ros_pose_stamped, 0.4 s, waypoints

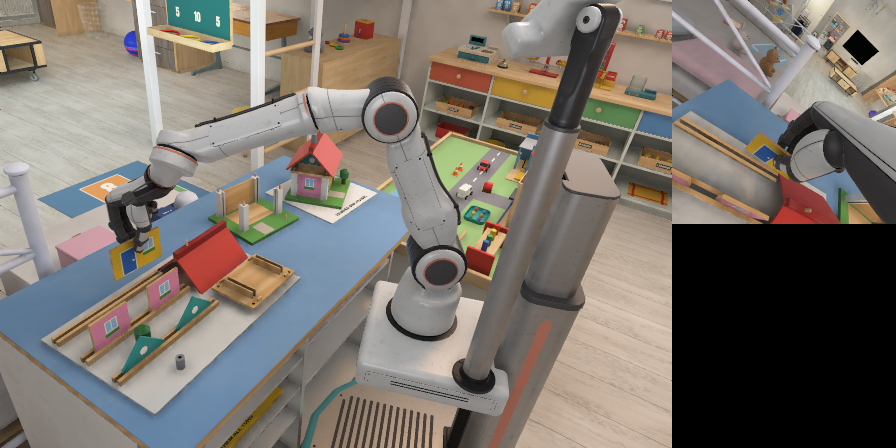R 728 102 141, 0 0 -100, 95 -30 0, 0, tips 23 59 176, 31 81 177, 6 80 175, -14 57 94, -31 56 84. Base. Camera 146 918 819, 13 -83 -53, -97 -21 9
pose: {position: {x: 0.7277, y: 0.1016, z: 0.1408}, orientation: {x: 0.807, y: 0.590, z: -0.002, w: 0.001}}
gripper: {position: 0.0000}
thumb: {thumb_x: 0.0234, thumb_y: 0.0590, thumb_z: 0.1756}
index: {index_x: 0.0312, index_y: 0.0810, index_z: 0.1767}
middle: {middle_x: 0.0061, middle_y: 0.0795, middle_z: 0.1748}
ring: {ring_x: -0.0140, ring_y: 0.0573, ring_z: 0.0935}
little: {little_x: -0.0306, little_y: 0.0556, little_z: 0.0845}
base: {forward: 0.0000, left: 0.0000, turn_left: 0.000}

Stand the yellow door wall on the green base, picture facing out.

pose: {position: {x: 0.6680, y: -0.0380, z: 0.1774}, orientation: {x: 0.815, y: 0.580, z: 0.003, w: -0.006}}
thumb: {thumb_x: 0.0246, thumb_y: 0.0822, thumb_z: 0.1659}
index: {index_x: 0.0301, index_y: 0.0701, index_z: 0.1725}
middle: {middle_x: 0.0066, middle_y: 0.0698, middle_z: 0.1700}
ring: {ring_x: -0.0140, ring_y: 0.0573, ring_z: 0.0936}
little: {little_x: -0.0303, little_y: 0.0556, little_z: 0.0845}
base: {forward: 0.0000, left: 0.0003, turn_left: 0.000}
